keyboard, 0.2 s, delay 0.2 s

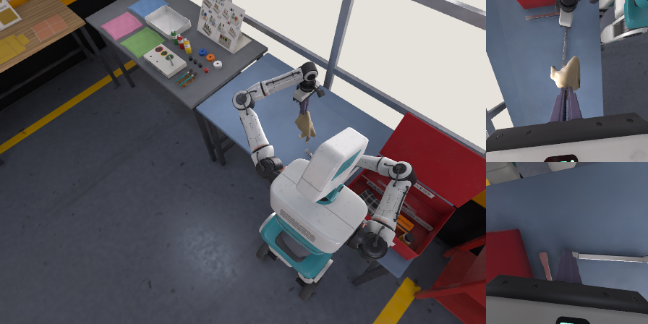R 365 1473 690, 0 100 1, -43 -1 90, 0. L 207 1148 911, 1 100 0, -71 1 -70, 5. Base. Camera 1489, -7 87 48, 100 8 0

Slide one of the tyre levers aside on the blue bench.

R> a10 s12 q2 L> x5
